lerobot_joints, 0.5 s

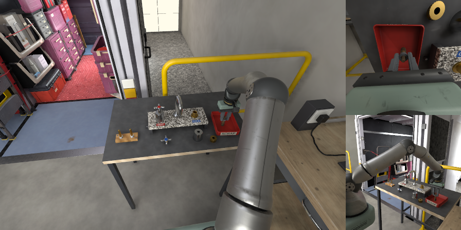R joints 31 54 13 73 -13 54 -15, 629 -254 65, 0 0 -100, 1 100 0, 24. Torso joints 541. Base. Head -8 44. Camera 14 138 737, 71 -11 -70, -15 -99 0
{"j1.pos": 31.1, "j2.pos": 53.8, "j3.pos": 13.4, "j4.pos": 73.0, "j5.pos": -13.4, "j6.pos": 54.4, "j7.pos": -14.5, "grip.pos": 22, "t1.pos": 541.4, "forward.pos": 0.0, "left.pos": 0.0, "turn_left.pos": 0.0, "pan.pos": -8.4, "tilt.pos": 44.1}

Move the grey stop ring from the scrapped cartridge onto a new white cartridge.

{"j1.pos": 29.1, "j2.pos": 43.1, "j3.pos": 14.6, "j4.pos": 72.2, "j5.pos": -11.0, "j6.pos": 65.7, "j7.pos": -13.1, "grip.pos": 0, "t1.pos": 541.4, "forward.pos": 0.0, "left.pos": 0.2, "turn_left.pos": 0.0, "pan.pos": -8.5, "tilt.pos": 44.1}
